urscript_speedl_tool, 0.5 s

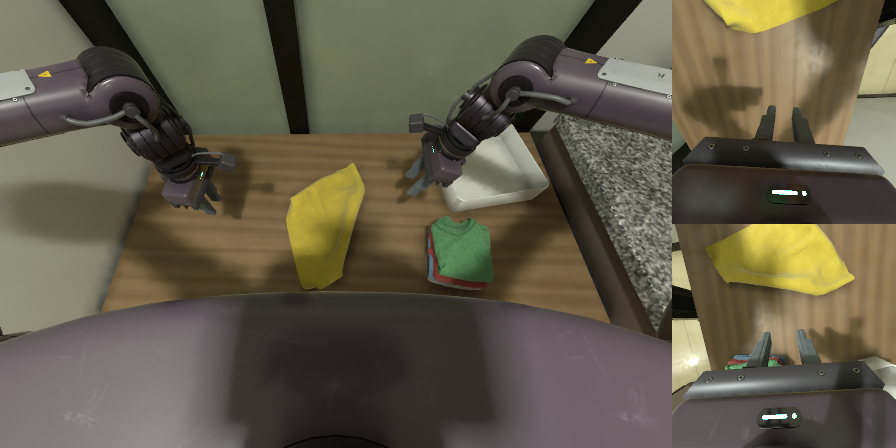R 173 508 350, -32 95 1, 4 0 100, 37. L -271 513 297, 0 100 0, -11 0 -99, 24. Base. Head 0 64. Camera 722, 0 90 43, 100 0 0

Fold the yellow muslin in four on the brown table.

speedl(in_tool([0.089, -0.061, 0.044, -0.02, -0.12, 0.09]), a=5) # right
rq_move(163) # right
speedl(in_tool([0.032, -0.045, 0.016, 0.00, 0.00, 0.46]), a=5) # left
rq_move(200) # left
set_base([0.000, 0.000, 0.000])
set_head([0.00, 0.00])
